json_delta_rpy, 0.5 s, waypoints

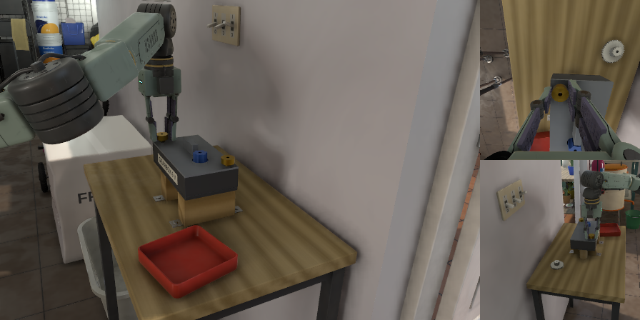R 721 -69 924, 0 0 -100, 98 -22 0, 28. Camera 263 -825 1214, 63 67 -38, 74 -67 3

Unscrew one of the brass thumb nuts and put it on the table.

{"arm": {"position": {"x": 0.0, "y": 0.0, "z": 1.0}, "rotation": {"roll": 0.0, "pitch": -0.1, "yaw": 63.6}, "grip": 0.18}}
